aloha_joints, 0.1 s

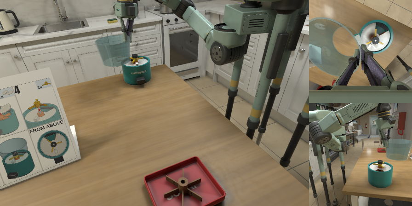R joints 67 111 -60 97 -63 105 88, 675 -75 234, 12 11 -99, -72 -67 -16, 3. Torso joints 597. Base. Camera 536 840 481, 3 -83 -56, -100 1 -7
[1.168, 1.943, -1.055, 1.686, -1.094, 1.834, 1.544, 0.03, 0.597, 0.000, 0.000, 0.000]

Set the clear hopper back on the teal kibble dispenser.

[1.268, 1.932, -0.992, 1.668, -1.058, 1.905, 1.363, 0.00, 0.598, 0.000, 0.000, 0.000]
